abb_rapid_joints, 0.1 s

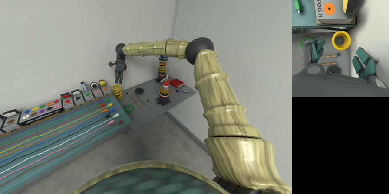R joints 110 17 68 75 125 68 -47, 865 77 912, -2 30 -95, 100 9 1, 89. Torso joints 487. Base. Camera 132 -17 1342, 73 -14 -67, -19 -98 0
MoveAbsJ [110.4,17.4,67.7,75.1,125.5,68.0,-46.7], vmax, fine, tool0;
g_MoveTo 88.9;
Set_torso [487.2];
Set_base [0.0,0.0,0.0];

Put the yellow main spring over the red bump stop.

MoveAbsJ [109.5,17.6,67.3,75.7,124.7,66.3,-46.0], vmax, fine, tool0;
